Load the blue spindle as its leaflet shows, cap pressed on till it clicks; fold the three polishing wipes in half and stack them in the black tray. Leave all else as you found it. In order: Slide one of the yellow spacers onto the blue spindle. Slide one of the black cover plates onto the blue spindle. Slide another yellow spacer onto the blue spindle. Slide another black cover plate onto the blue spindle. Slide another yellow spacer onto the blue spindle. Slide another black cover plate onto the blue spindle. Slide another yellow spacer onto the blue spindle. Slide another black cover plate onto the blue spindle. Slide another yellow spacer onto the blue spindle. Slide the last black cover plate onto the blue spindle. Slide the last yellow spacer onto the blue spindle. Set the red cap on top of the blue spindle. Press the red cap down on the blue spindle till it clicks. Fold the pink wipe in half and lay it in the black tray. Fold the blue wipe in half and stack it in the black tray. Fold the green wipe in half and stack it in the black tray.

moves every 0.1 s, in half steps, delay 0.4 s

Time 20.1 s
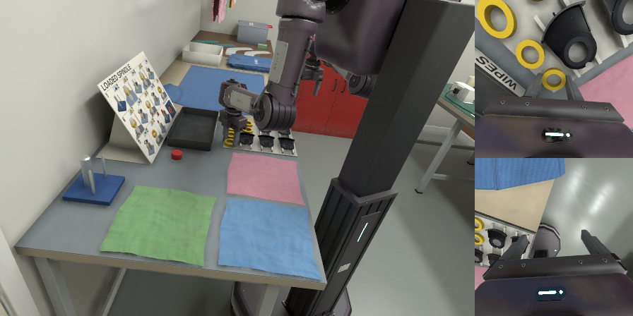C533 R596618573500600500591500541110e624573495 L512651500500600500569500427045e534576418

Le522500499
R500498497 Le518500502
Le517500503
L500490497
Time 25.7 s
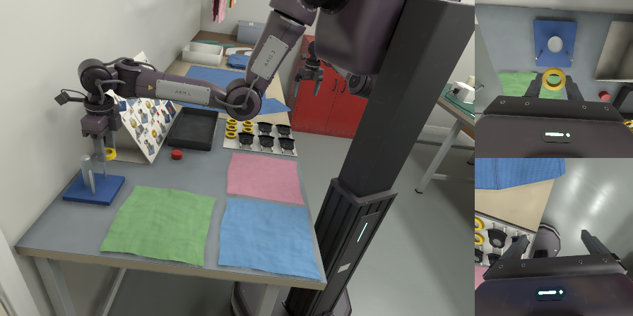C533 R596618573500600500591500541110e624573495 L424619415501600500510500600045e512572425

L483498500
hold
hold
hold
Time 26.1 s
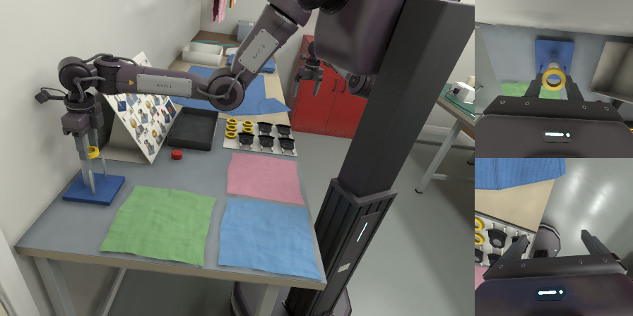C533 R596618573500600500591500541110e624573495 L413620415501600500506500600045e501566427

hold
hold
L503508498
L503516498
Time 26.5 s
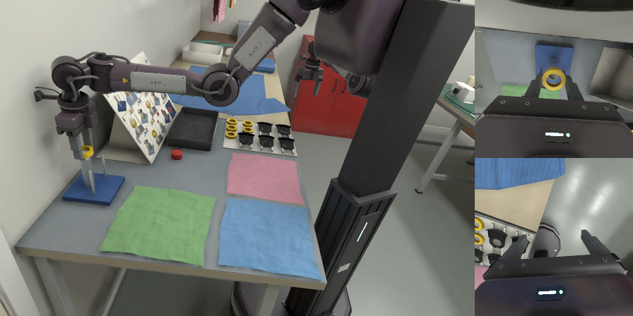C533 R596618573500600500591500541110e624573494 L410620416500600500506500600045e499565428

L502520499
L503520500
L502522499
L503528498
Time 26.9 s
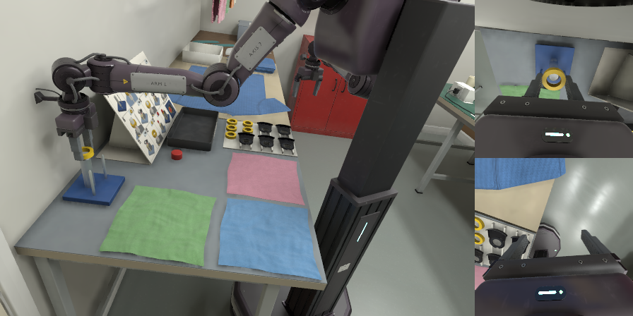C533 R596618573500600500591500541110e624573495 L410621415501600500505500600045e498565428

L503536498
L503544500
L503546500
L502544499
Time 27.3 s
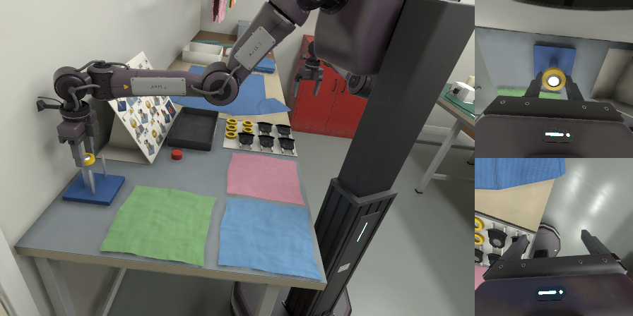C533 R596618573500600500591500541110e624573495 L410627415501600500506500600045e498565429

L502540499
L503532500
L504516499
L503502498
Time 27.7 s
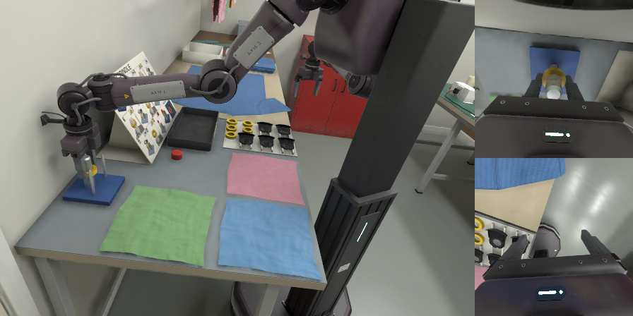C533 R596618573500600500591500541110e624573495 L410637415501600500506500600045e497564430

hold
hold
hold
hold
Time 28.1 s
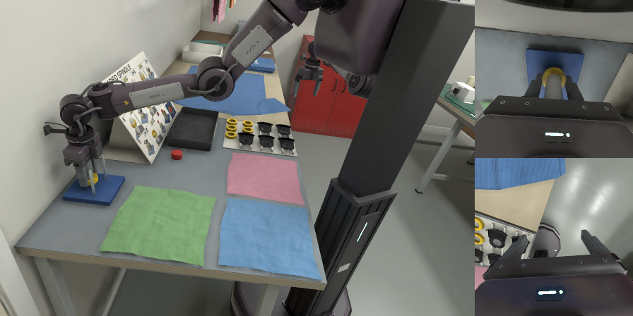C533 R596618573500600500591500541110e624573495 L410643415500600500506500600045e495562431

hold
L504496499
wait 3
L502498499500500500515
hold
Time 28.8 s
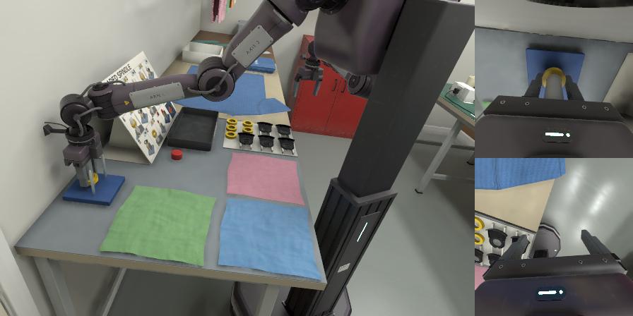C533 R596618573500600500591500541110e624573495 L410643415500600500506500600045e495563431

hold
L504496499
hold
hold
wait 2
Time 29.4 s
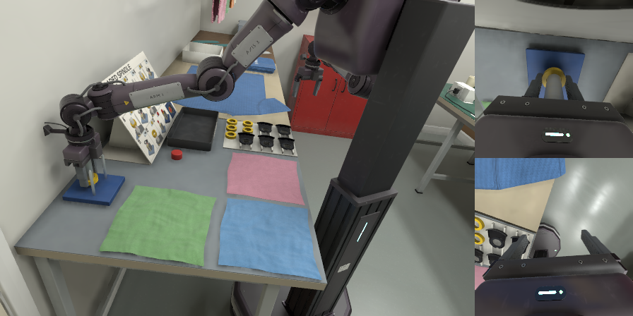C533 R596618573500600500591500541110e624573495 L410643415501600500506500600046e495562430

L502484499
L503466500
L503448500
L504436499
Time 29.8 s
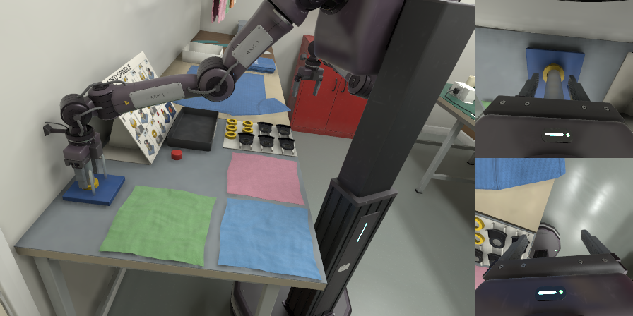C533 R596618573500600500591500541110e624573495 L410643415501600500506500600060e495563430

L509428499500502500500
L520434500500506500500
L547460503500518500500
L569488507500530500500
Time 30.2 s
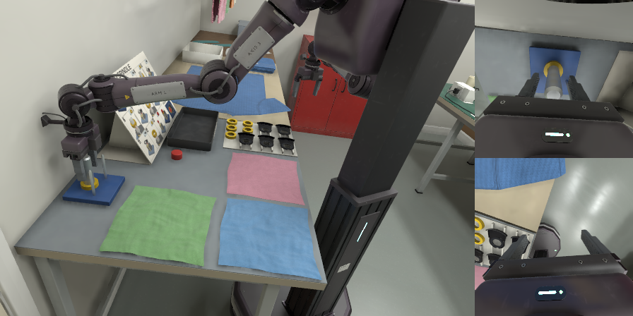C533 R596618573500600500591500541110e624573495 L410634416500600500506500600060e497564430

L567502514502536499500
L553506519502536499500
L538510522500536500500
L532510524500536500500
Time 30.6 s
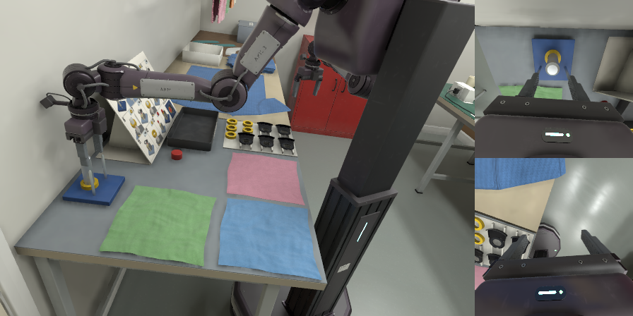C533 R596618573500600500591500541110e624573495 L417624416500600500515500599060e504568428

L529510526500536500500
L527510527500536500500
L527508527500538500500
L526508526500538500500
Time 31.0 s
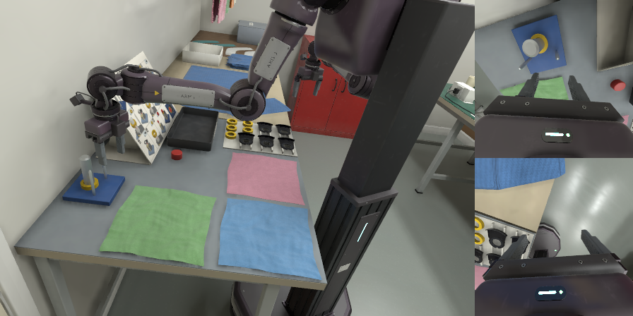C533 R596618573500600500591500541110e624573495 L428625421500600500542500591060e516573428

L526510526500536500500
L526508526500536500500
L527508527502536499500
L527508527501536502500
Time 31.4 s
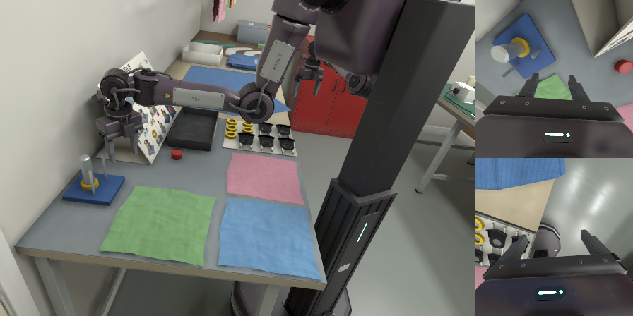C533 R596618573500600500591500541110e624573495 L433628427500600500566500575060e523575430

L525508528501536502500
L527506530500536500500
L525506531500536500500
L525506531500536500512
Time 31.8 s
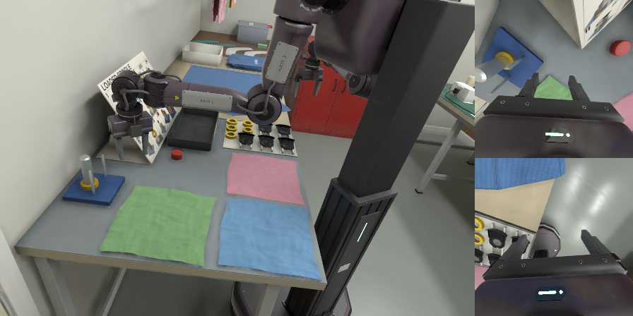C533 R596618573500600500591500541110e624573495 L438630433500600500585500553060e528576431

L524504530500536500500
L525504531500536500500
L523504532500536500500
L525504534502536499500
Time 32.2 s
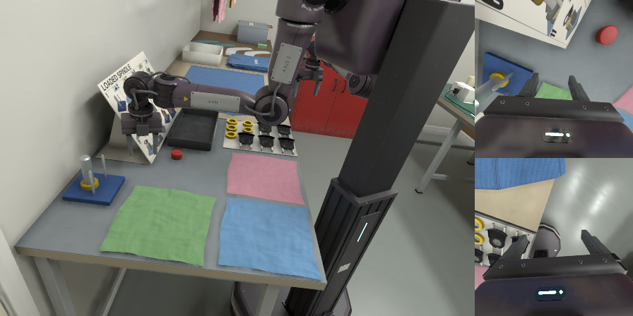C533 R596618573500600500591500541110e624573495 L444632440500600500596500527060e534577432

L525504534502536499500
L525502534500536500500
L525502534500536500500
L525502534501536502500
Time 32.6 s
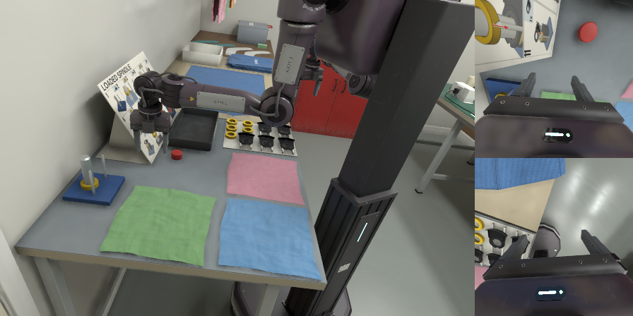C533 R596618573500600500591500541110e624573495 L449633447500600500600500500072e538577432

L523502535501536502500
L521500536500536500500
L521500536500536500500
L523502535500536500500
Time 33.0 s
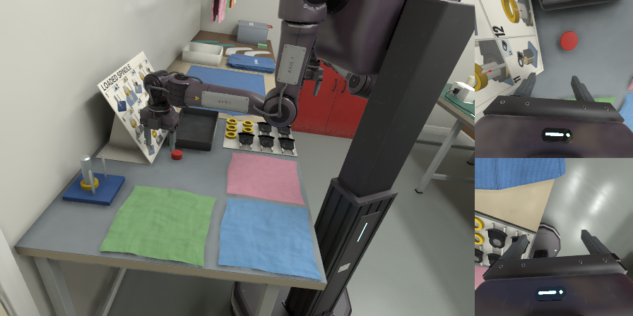C533 R596618573500600500591500541110e624573495 L454634455500600500596500472072e540577432

L524502537502536499500
L523500538502536499500
L524498537500536500500
L525500534500536500500
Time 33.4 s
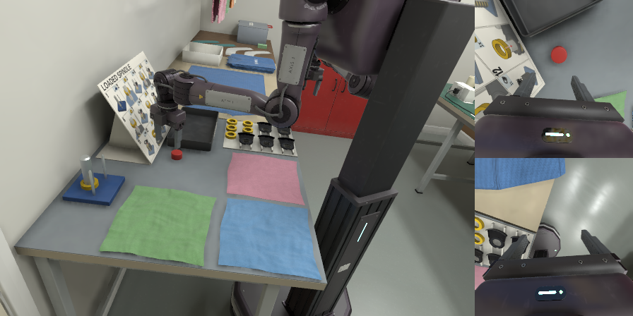C533 R596618573500600500591500541110e624573494 L458635463500600500584500446072e542577431

L525500534501536502500
L525500534501536502500
L525500531500536500500
L527500530500536500500
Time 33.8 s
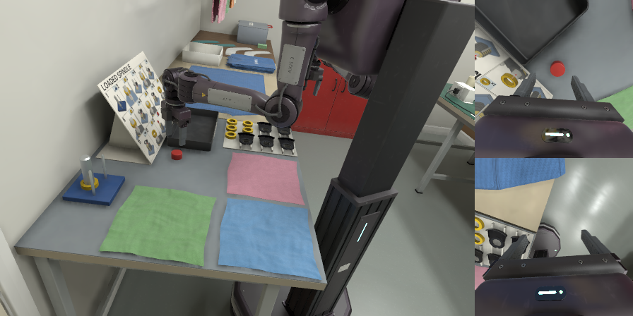C533 R596618573500600500591500541110e624573494 L463635472500600500566500424072e542577431

L528500529502536499500
L530502528502536499500
L532502527500538500500
L532500524500536500500
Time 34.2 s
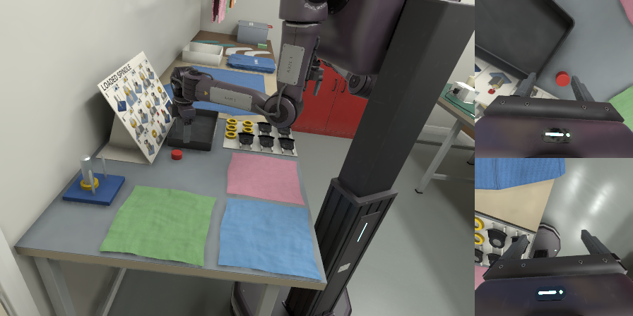C533 R596618573500600500591500541110e624573494 L468636479500600500542500409072e542577431

L532500524500536500500
L534502523500536500500
L534502520500536500500
L534502520500536500500
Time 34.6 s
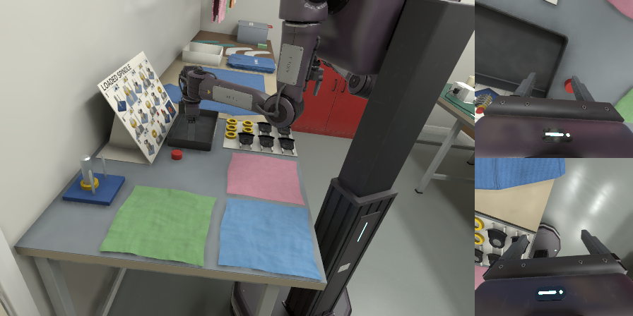C533 R596618573500600500591500541110e624573494 L475636486500600500514500401072e543577431

L536502519502536499500
L537502517502536499500e505500494
L537502517500536500500
L538502515500536500500
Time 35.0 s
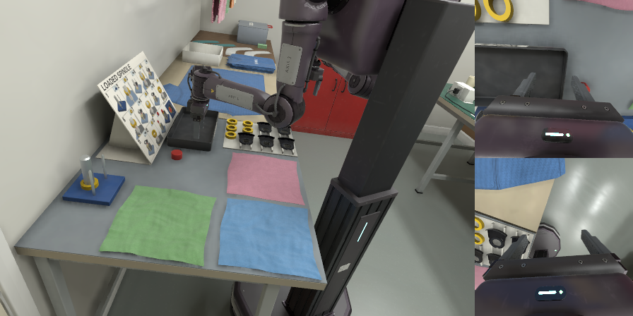C533 R596618573500600500591500541110e624573494 L482637491500600500486500401072e543577430

L538502512500536500500
L538502512500536500500
L540502511500536500500
L541502510500536500500
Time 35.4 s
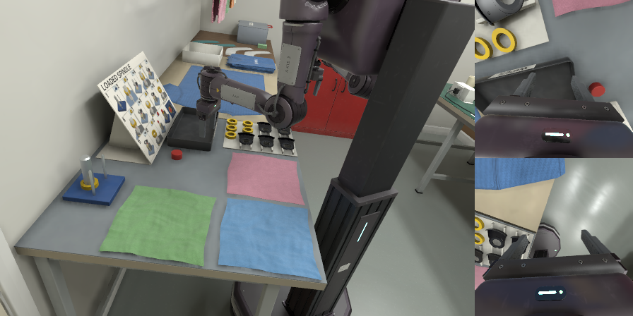C533 R596618573500600500591500541110e624573494 L490638495500600500459500409072e543577428

L543502508502536499500
L544502506502536499500
L544502506500536500500
L544504506500536500500
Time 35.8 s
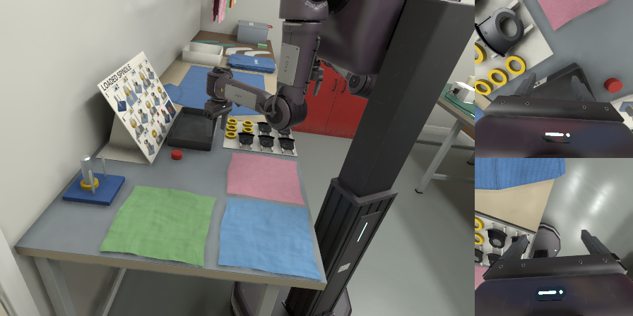C533 R596618573500600500591500541110e624573494 L498638498500600500435500424072e543577426

L544504506500536500500
L544504506500536500500
L544504506500536500500
L544504506500536500500
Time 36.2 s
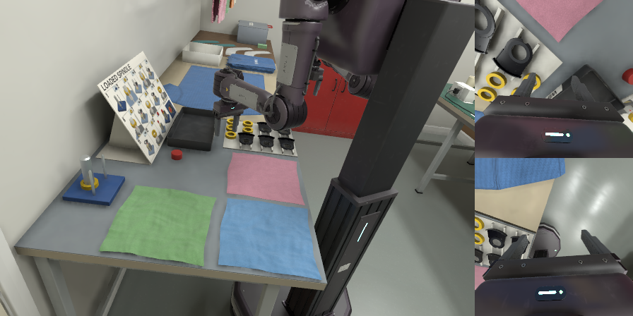C533 R596618573500600500591500541110e624573494 L508639500500600500416500445072e542577424

L544502506502536499500
L541502505502534499500
L535502504500530500500
L530502503500526500500
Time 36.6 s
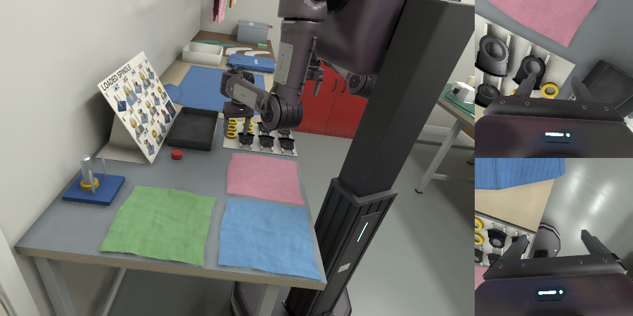C533 R596618573500600500591500541110e624573494 L518640501499600500404499470072e539577422

L525500504500518500500
L517500503500512500500
L509500499
L503500498499502498500
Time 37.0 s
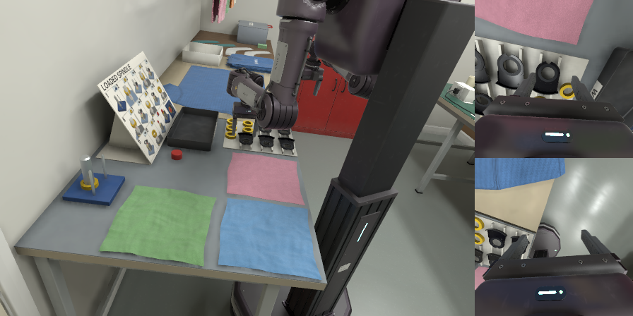C533 R596618573500600500591500541110e624573494 L526641503500600500400500495072e536577422

hold
hold
hold
hold
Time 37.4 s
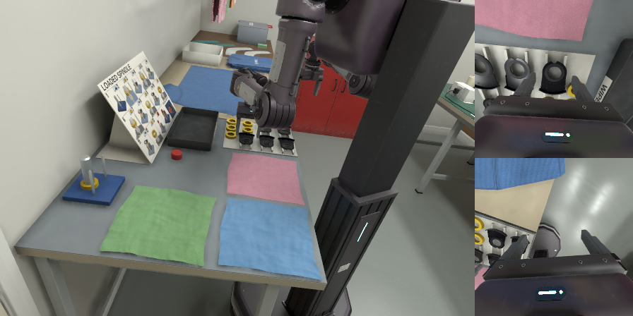C533 R596618573500600500591500541110e624573494 L529641503500600500400500503072e535577422

hold
L499500498
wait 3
L500510497e485498493
L499520496501502502500e469496491
